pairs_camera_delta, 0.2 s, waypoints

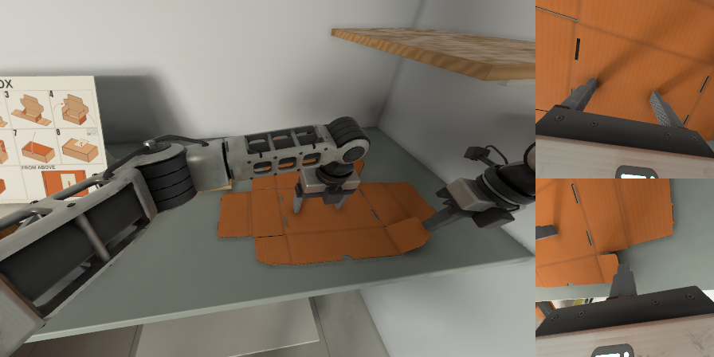R 339 96 430, -25 61 75, 97 12 22, 0. L 122 65 509, -3 61 79, 99 -8 10, 95. Base. Head 6 40. Camera 393, 0 -77 -64

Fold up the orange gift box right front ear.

R: position x=-28 y=-6 z=-3 rotation rx=-1.0 ry=-6.0 rz=+6.4 | L: position x=+0 y=+9 z=+8 rotation rx=-0.4 ry=+0.1 rz=+0.0 grip=+1 | base forward=+0 left=+0 turn_left=+0.0
